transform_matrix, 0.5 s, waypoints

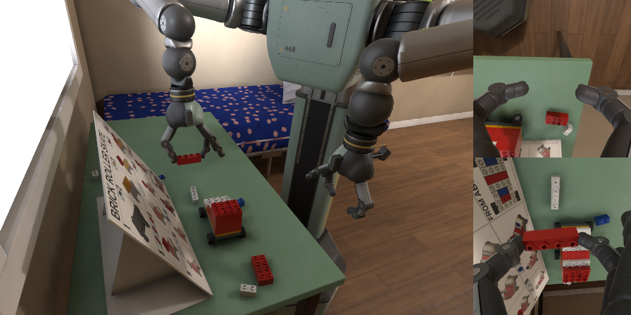R 488 -125 157, 3 12 -99, -86 50 3, 57, tips 0 -39 145, 23 82 144, 0 35 146, -23 83 143. L 380 252 132, -1 0 -100, 55 84 0, 50, tips 0 35 130, 23 -102 129, 0 -33 132, -23 -102 129. Base. Camera 927 355 530, -70 -51 -50, -62 79 5
right matrix: -0.504 -0.863 0.028 0.488 -0.856 0.504 0.116 -0.125 -0.114 0.034 -0.993 0.157; gripper: 0.057; thumb: 0.000 -0.039 0.145; index: 0.023 0.082 0.144; middle: 0.000 0.035 0.146; ring: -0.023 0.083 0.143
left matrix: -0.835 0.550 -0.008 0.380 0.550 0.835 0.005 0.252 0.010 -0.001 -1.000 0.132; gripper: 0.050; thumb: 0.000 0.035 0.130; index: 0.023 -0.102 0.129; middle: 0.000 -0.033 0.132; ring: -0.023 -0.102 0.129
base: 0.000 0.000 0.000

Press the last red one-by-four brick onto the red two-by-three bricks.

right matrix: -0.505 -0.863 0.026 0.511 -0.856 0.504 0.118 -0.007 -0.115 0.037 -0.993 0.152; gripper: 0.042; thumb: 0.000 -0.012 0.138; index: 0.023 0.081 0.144; middle: 0.000 -0.003 0.133; ring: -0.023 0.082 0.144
left matrix: -0.831 0.557 -0.006 0.380 0.557 0.831 -0.002 0.253 0.004 -0.005 -1.000 0.131; gripper: 0.049; index: 0.023 -0.102 0.130
